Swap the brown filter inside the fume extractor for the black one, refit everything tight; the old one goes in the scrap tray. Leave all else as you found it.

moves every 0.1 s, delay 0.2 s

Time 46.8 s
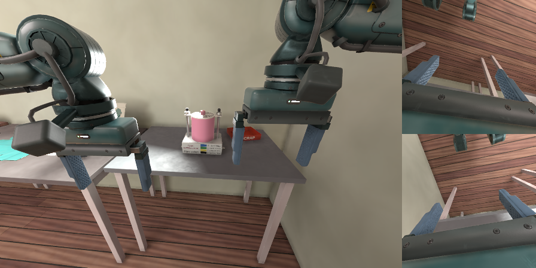C525 R532538303499600500400499503110e600497274 L460550298500600500400500504110e390508275 E502524

hold
R500498500 L500498500
R500494500e500494500 L500494500e500494500
R500487500e500487500 L500488500e500487500
R500482500e500482500 L500482500e500482500
R500477500e499480500 L500477500e501479500
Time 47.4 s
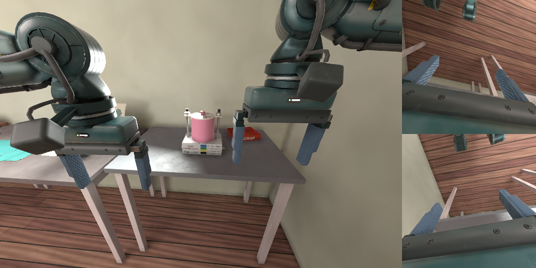C525 R532538303499600500400499503110e600498274 L460550298500600500400500504110e390509275 E502524

R500476500e499479500 L500475500e501478500
R500479500e500479500 L500478500e500479500
R500479500e500479500 L500479500e500479500
R500479500e500479500 L500480500e500479500
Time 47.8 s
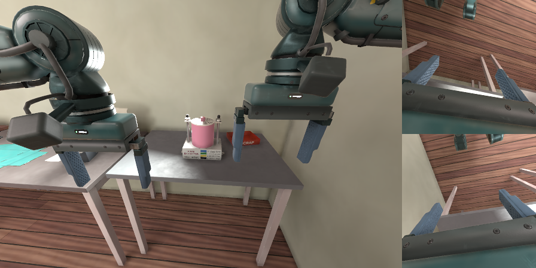C525 R532536303499600500400499503110e600498274 L460548298500600500400500504110e390509275 E502524

R500480500e500479500 L500480500e500480500
R500480500e500480500 L500480500e500480500
R500480500e500480500 L500480500e500480500
R500480500e500480500 L500480500e500480500
